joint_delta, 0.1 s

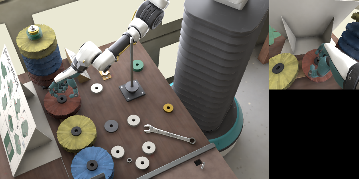R joints 34 13 54 -9 -41 73, 666 -390 90, 49 26 -83, 50 -86 2, 28, tips 17 17 107, 16 77 108, 6 44 74, -10 40 66, -21 39 60. Torso joints 390. Base. Camera 1187 284 1242, -50 -32 -81, -53 85 0

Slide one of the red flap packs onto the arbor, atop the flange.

R534490416400493609499t500500500m500500500r500500500l500500500 B500500500
